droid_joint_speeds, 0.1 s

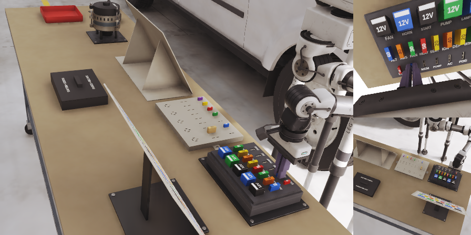R joints -99 95 81 111 82 96 -14, 575 308 45, -1 -1 -100, 0 -100 1, 4. Torso joints 589. Base. Camera 1222 896 687, -40 -75 -52, -90 42 9

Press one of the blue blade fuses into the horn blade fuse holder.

[0.00, 0.00, 0.00, 0.00, 0.00, 0.00, 0.00, 0.82, 0.000, 0.000, 0.000, 0.00]
